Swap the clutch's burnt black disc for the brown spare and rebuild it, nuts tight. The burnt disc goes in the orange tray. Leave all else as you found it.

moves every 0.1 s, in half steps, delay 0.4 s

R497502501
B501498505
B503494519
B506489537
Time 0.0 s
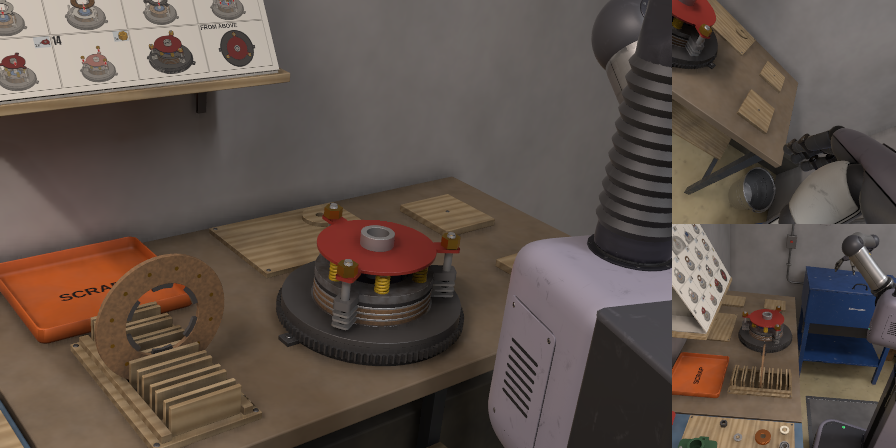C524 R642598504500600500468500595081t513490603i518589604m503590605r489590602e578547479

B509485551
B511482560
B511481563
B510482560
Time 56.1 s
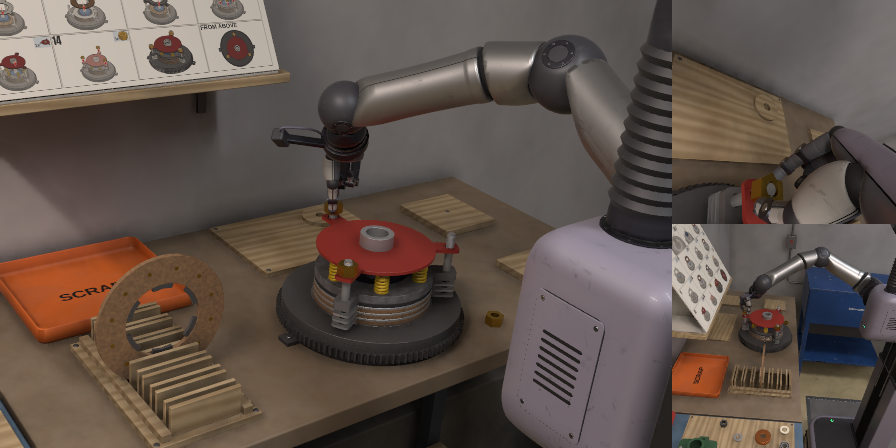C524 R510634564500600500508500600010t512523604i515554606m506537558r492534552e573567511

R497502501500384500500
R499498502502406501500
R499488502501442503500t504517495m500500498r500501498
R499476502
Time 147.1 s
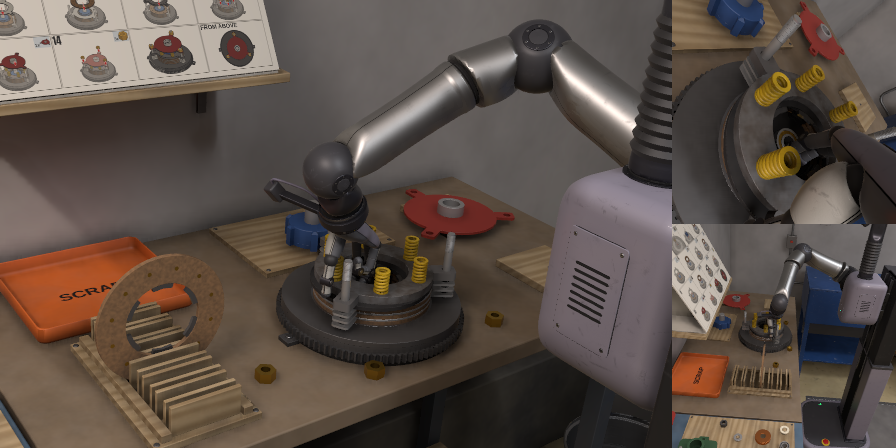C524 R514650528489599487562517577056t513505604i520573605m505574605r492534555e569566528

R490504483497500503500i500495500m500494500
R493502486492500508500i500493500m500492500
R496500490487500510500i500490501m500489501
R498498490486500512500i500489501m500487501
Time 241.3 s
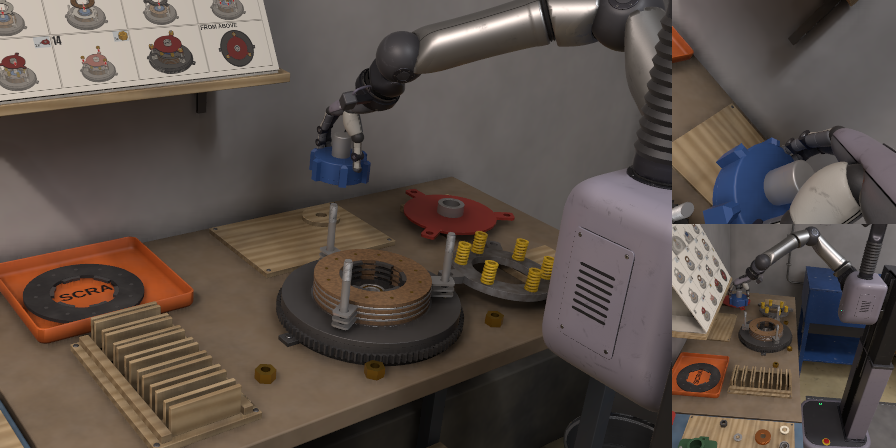C524 R514621570500600500442499582071t513499604i521582605m505582605r491536547e600548533

R530540424
R517562455
R507578479e450530520
R502574490
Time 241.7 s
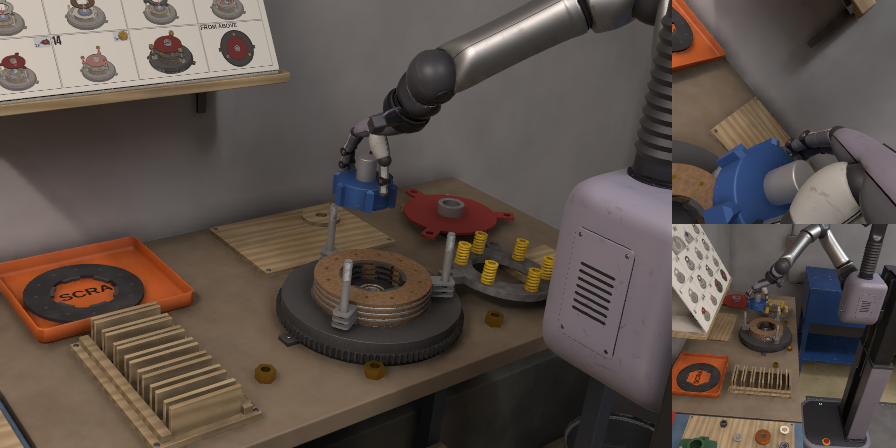C524 R524622548500600501442499582071t513499604i521582605m505582605r491536547e606540526

R502562494
R502546494
R502536494
R502524494
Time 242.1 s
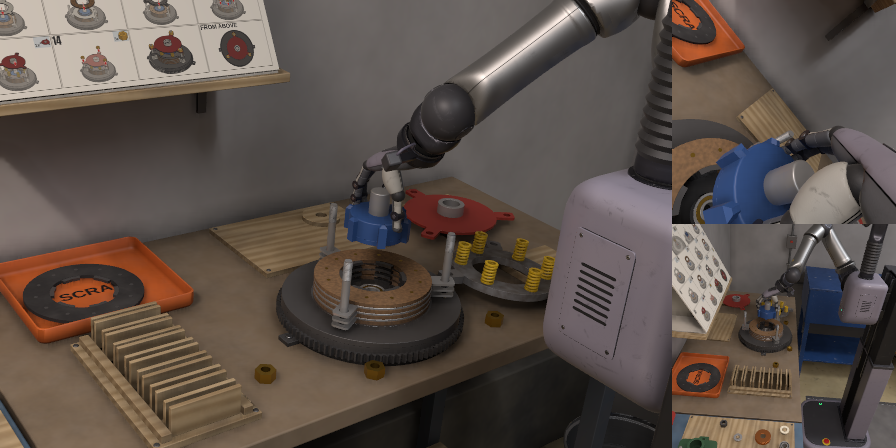C524 R525632542500600500442500582071t513499604i521582605m505582605r491536547e600542527

R502512496
hold
hold
hold
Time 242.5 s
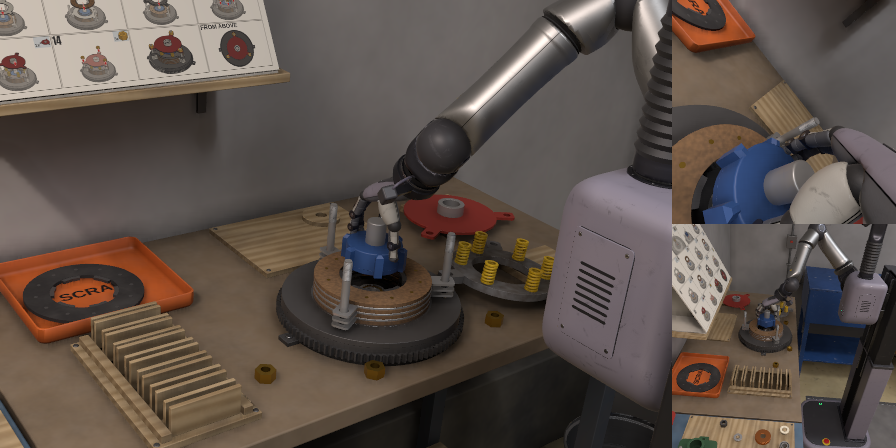C524 R525641542500600500442500582071t513499604i521582605m505582605r491536547e596545529

hold
hold
R504496495
hold
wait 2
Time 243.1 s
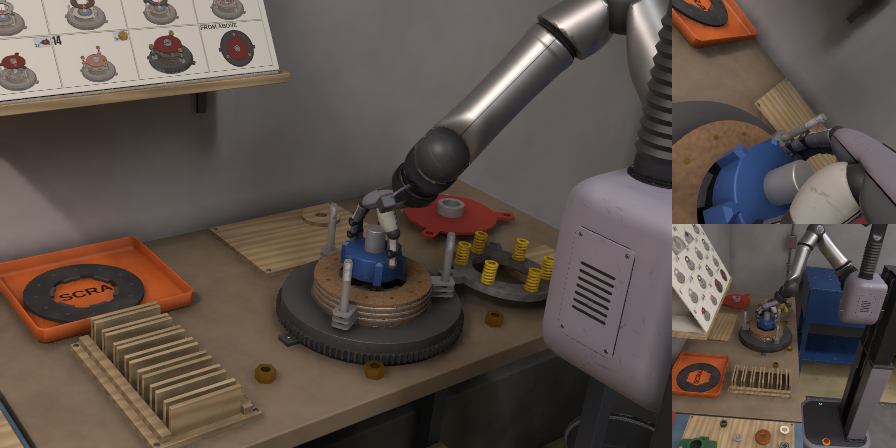C524 R525642542500600500442500582071t513499604i521582605m505582605r491536547e595546529

Rt505549490i497473499m500475497
hold
hold
R502500496
R503502497
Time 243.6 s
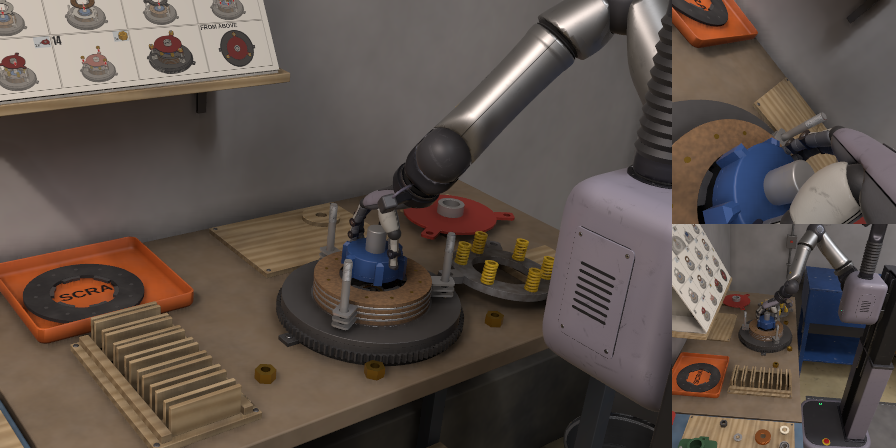C524 R526642542500600500442500582071t513499604i520582605m505582605r491536547e595546529

R503506497
R504506495t502549490
hold
hold
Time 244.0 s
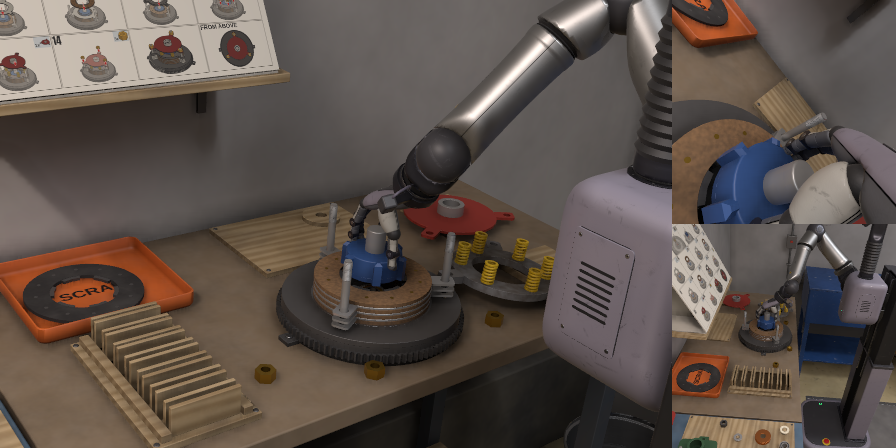C524 R526643542500600500442500582071t515498605i520582605m505582605r491536547e595546529

hold
R502492496500498500500t501549490
R503488497500496500500
R503488499
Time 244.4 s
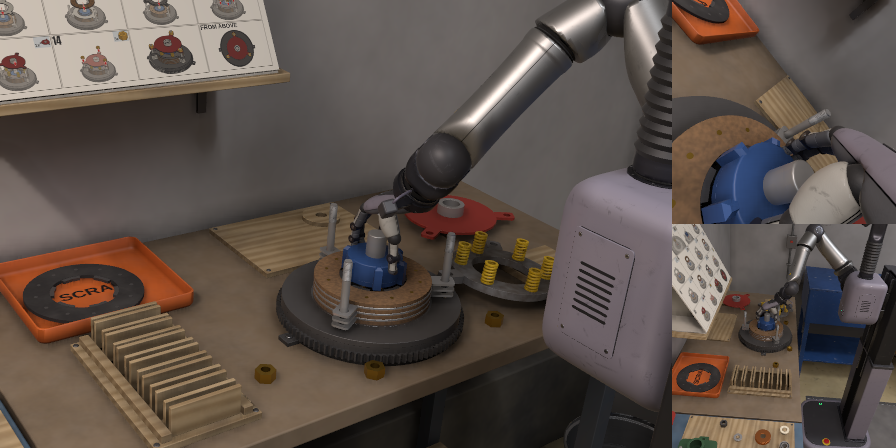C524 R526644542500600500442500582071t515498605i520582605m505582605r491536547e595547530

hold
R502496496
R502498496
R502500496
R502500494
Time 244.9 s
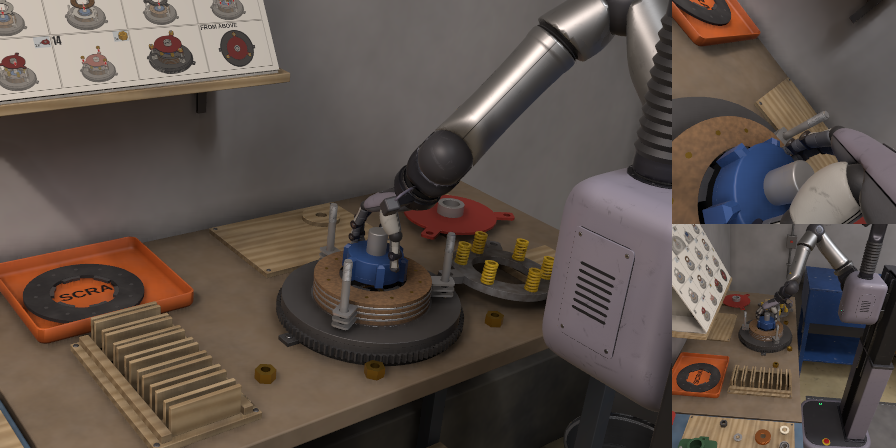C524 R526643543500600500441500581071t513499604i520582605m505582605r491536547e596546530

hold
hold
R502496496
hold
R502496496
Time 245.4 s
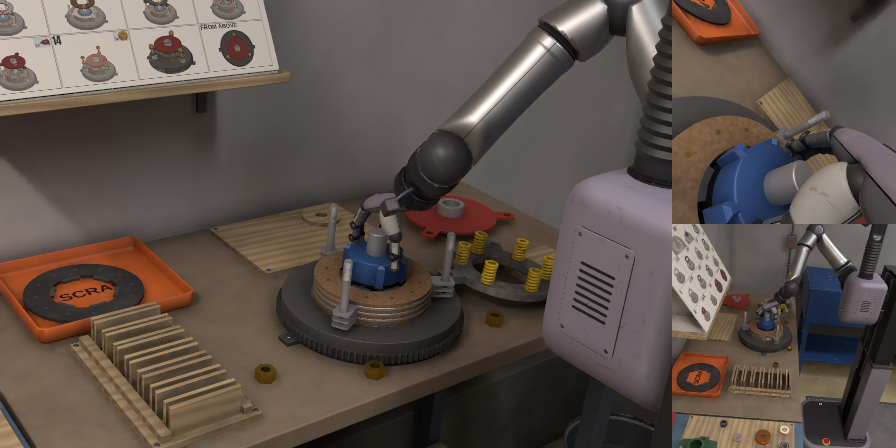C524 R526644543500600500441500581071t513499604i520582605m505582605r491536547e595546530

hold
hold
R502498494
R502502496502502501500
R502504496
R502504496500502500500
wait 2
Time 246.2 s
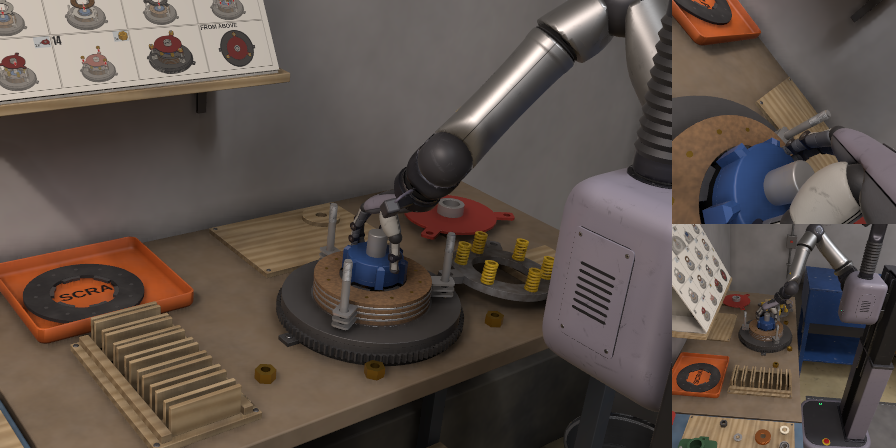C524 R526644543500600500441500581071t513499604i520582605m505582605r491536547e595547530

Rt501549490
hold
hold
R502500494
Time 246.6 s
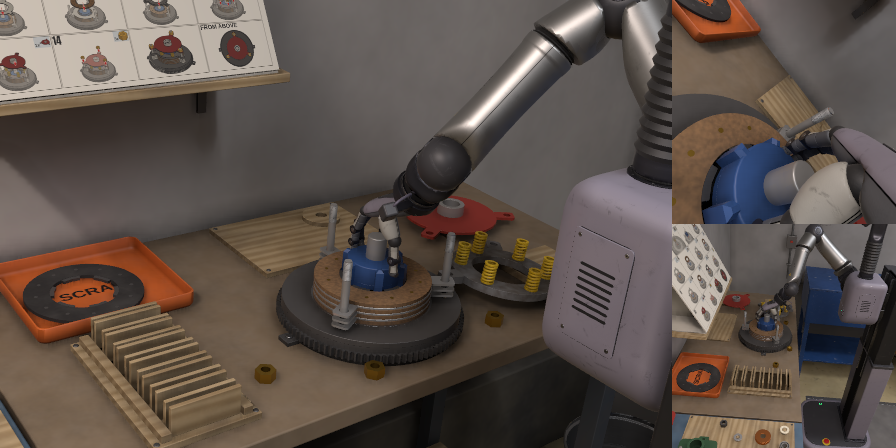C524 R526646543500600500442500581071t513499604i520582605m505582605r491536547e594547531

R502504494
R502508494
R502508496
hold
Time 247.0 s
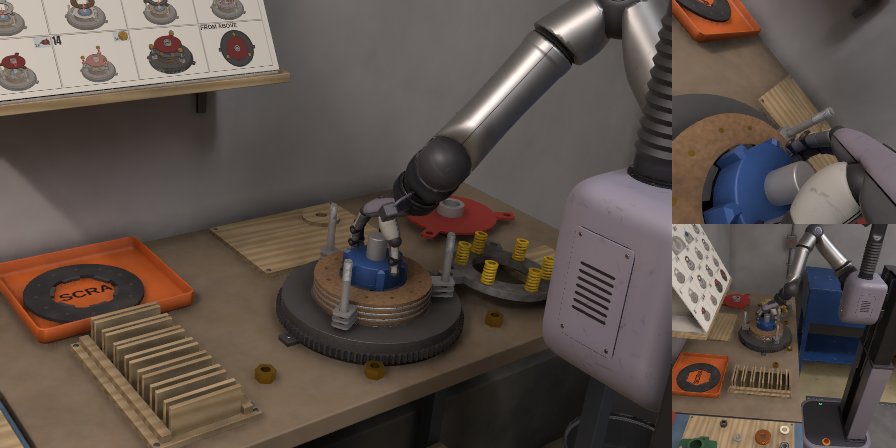C524 R526646543500600500442500581071t511499604i520582605m505582605r491536547e594547531

hold
Rt504548490
hold
hold
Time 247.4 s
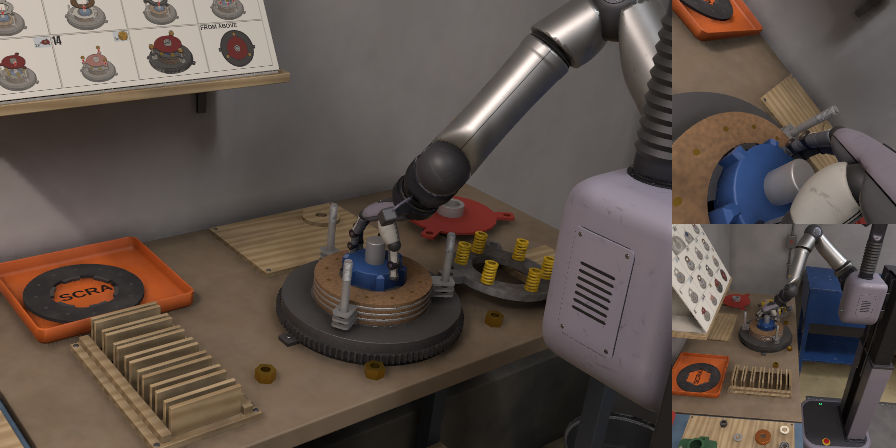C524 R526647542500600500442500581071t511499604i520582605m506582605r491536547e593548531

hold
R502498496502502501500t505549490
R502500496502506501500
R502502494500506500500
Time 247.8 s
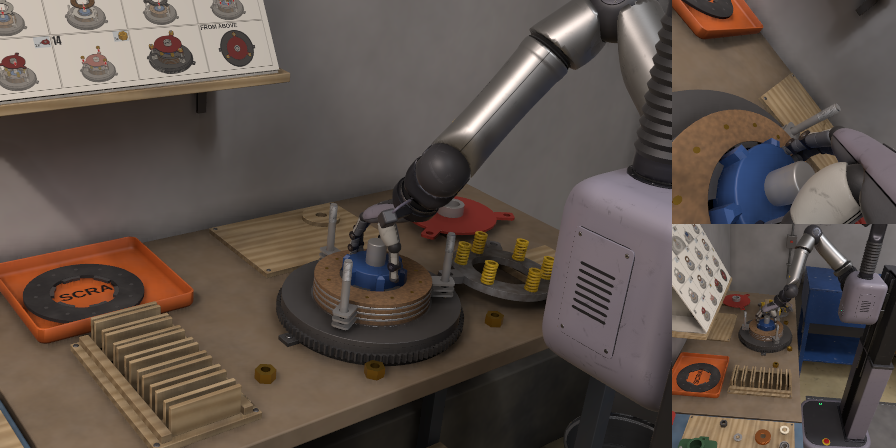C524 R526648542500600500442500581071t511499604i520582605m506582605r491536547e593549531

R500500494
R502498494500502500500
R502496496
hold
hold
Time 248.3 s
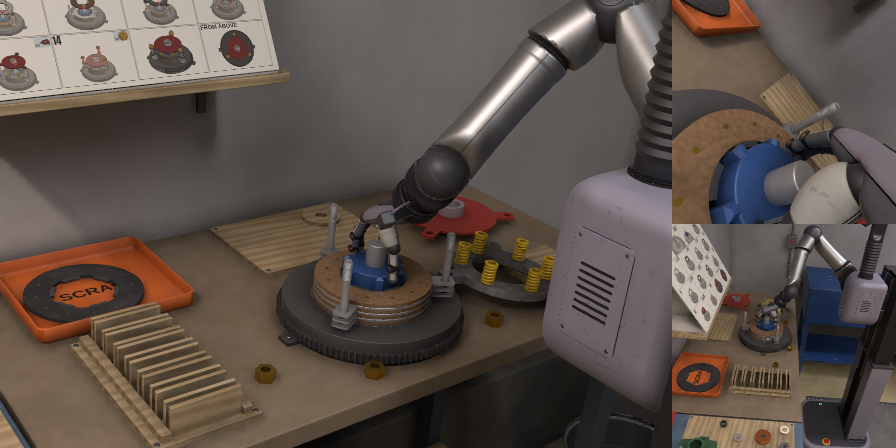C524 R526648542500600500444500583071t512499604i520582605m505582605r491536547e592549531

R502498496
R502500496
R502502496t505549490
R502504496
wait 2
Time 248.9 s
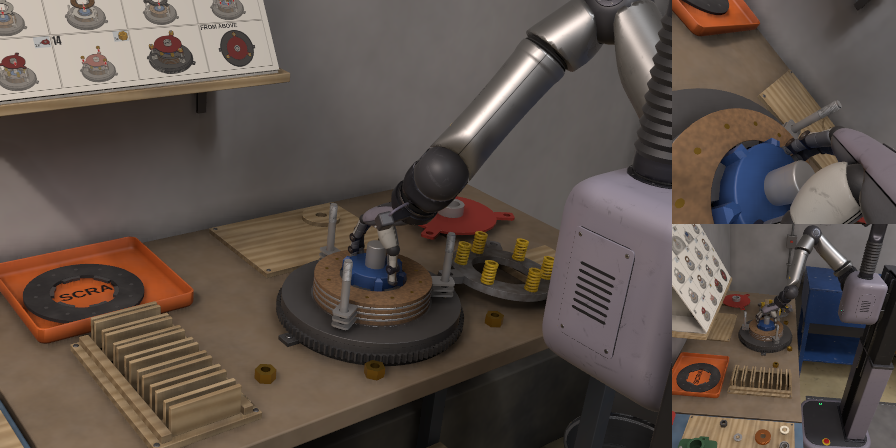C524 R526649542500600500444500583071t512499604i520582605m505582605r491536547e592549531

hold
hold
R502502494t501526499i499486501m500487499
Rt499500500i500499500m500499500
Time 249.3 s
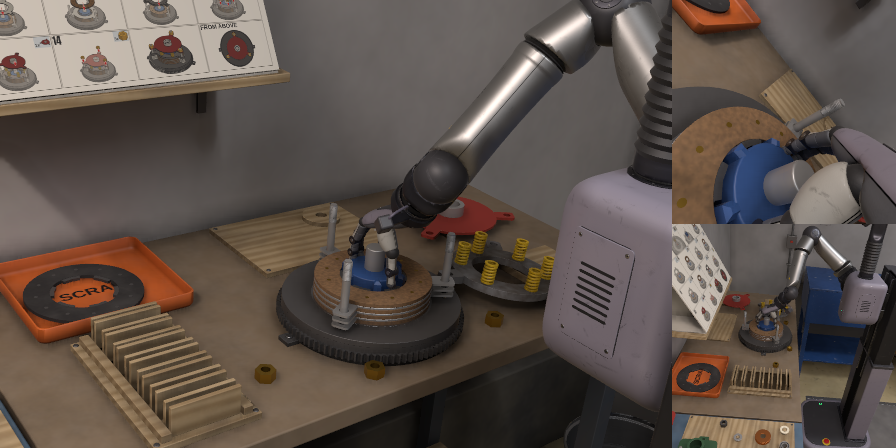C524 R526650542500600500444500583071t513498604i520582605m505582605r491536547e591550532

Rt500499500i500501500m500501500
R502500496t500498500i500503500m500503500
Rt500493499i500507499m500507500r500499502
Rt500493499i500506499m500506500r500499504
Rt500495499m500504500r501498505
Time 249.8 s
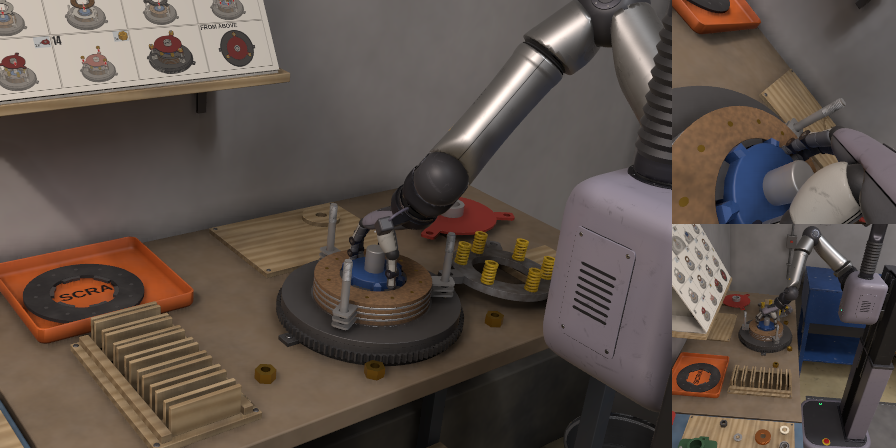C524 R526650542500600501444499583072t513498604i520582605m505582605r491536547e591550532

Rr500499505
Rm500503500r500500504
Rm500501500r500500503
hold
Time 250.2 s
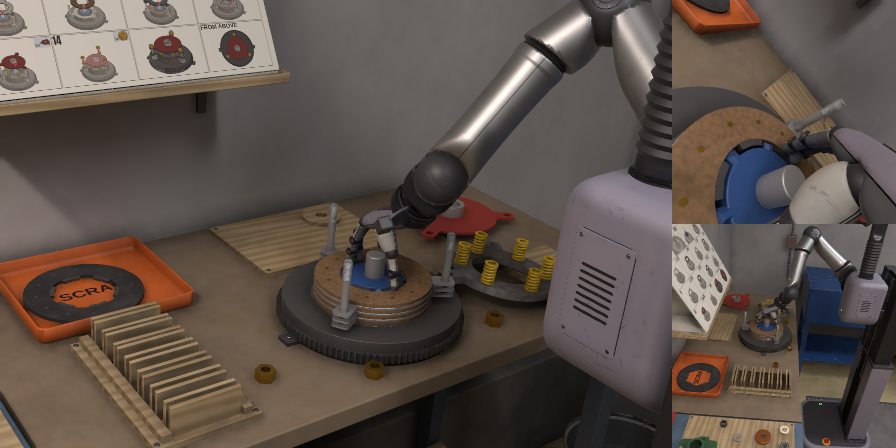C524 R526650542500600500444500583081t513490603i520589604m505587605r491534551e591550532

hold
hold
hold
hold
hold
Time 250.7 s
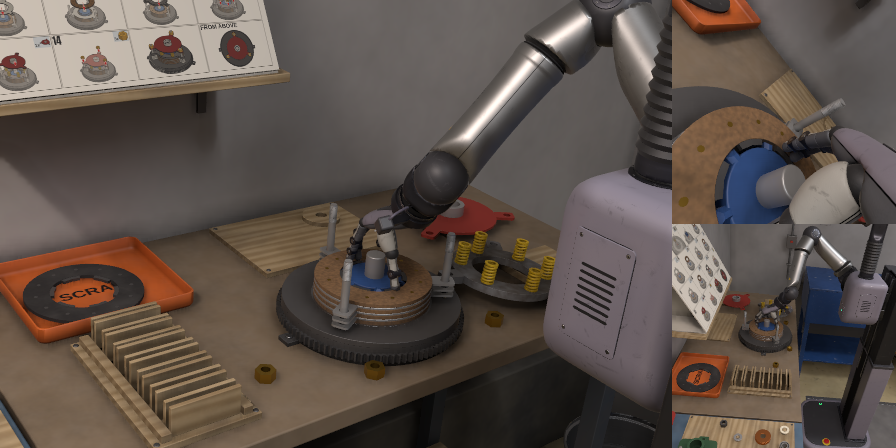C524 R526650542500600500444500583081t513490603i520589604m505590605r492534555e591550532

hold
hold
hold
hold
hold
Rm500499499
hold
hold
Rm500501500
Rm500501501
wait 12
Rm500499499
hold
hold
Rm500501500
Rm500501501
hold
hold
hold
hold
hold
hold
hold
hold
hold
R502478496
R502452496
R502424496
R503414497500502500500t499509501i500493501m500496499
R508422501495514502500t499517501i500484501m500488500
R517438507488528504500m500488500
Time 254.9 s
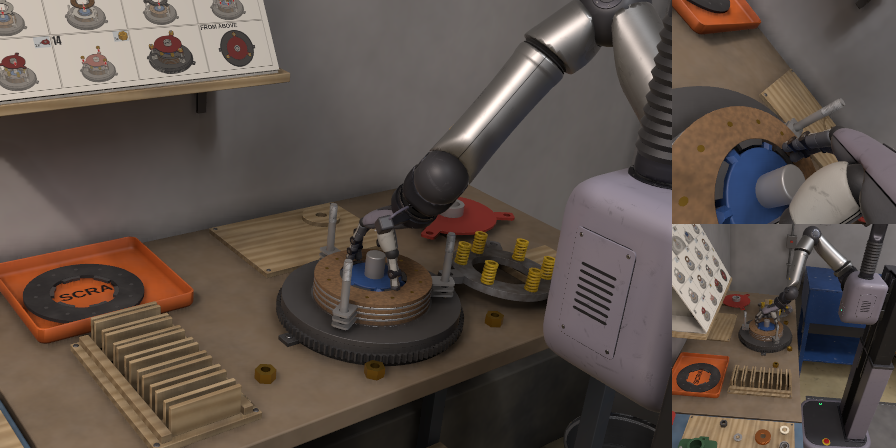C524 R526648542500600500444500583081t513490603i520589604m505590605r492534555e593548530

R525460513481544505500t500512500i500488500m500488500e527500507
R534478516478556506500t500512500i500488500m500488500e522508516
R538488518475562507500t500508500i500493500m500488500
R540492519474566506500t500506500i500495500m500490500
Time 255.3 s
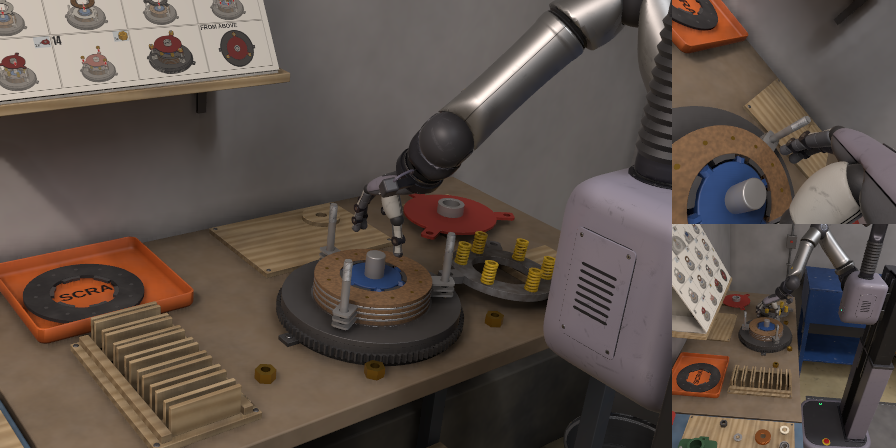C524 R527634543499600499448501586066t512502604i520578605m505582605r492534555e601541526

R540492519474566506500i500497500m500495500
R540492519474566506500t501504500
R541492517474564506500t502517497i499491499m500493498r500500498e519518523
R540492519474564506500t500505499i500497499m500496499r500500499e520520524
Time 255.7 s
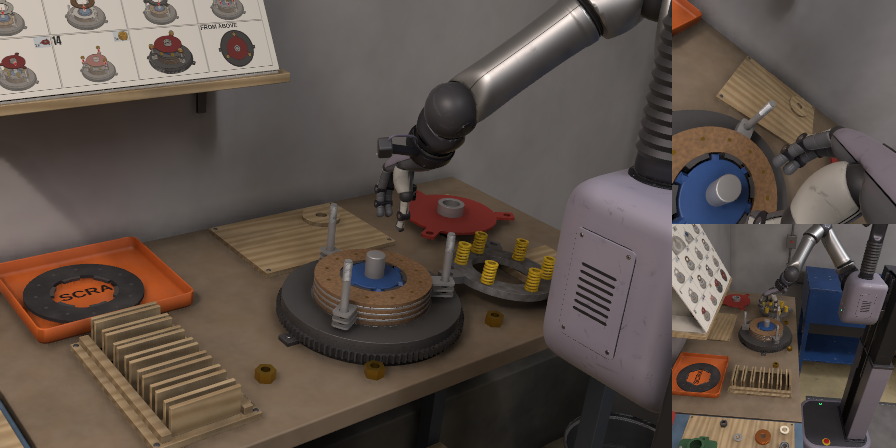C524 R532630546493599486479512597040t512514604i520566605m505567605r492534555e606541527

R541492517474564506500t499495500i500501500m500501500r500500501e520520524
R541492517474566506500r500500501e519518521
R541492517475566507500t500494501e520518519
R541494517474566506500
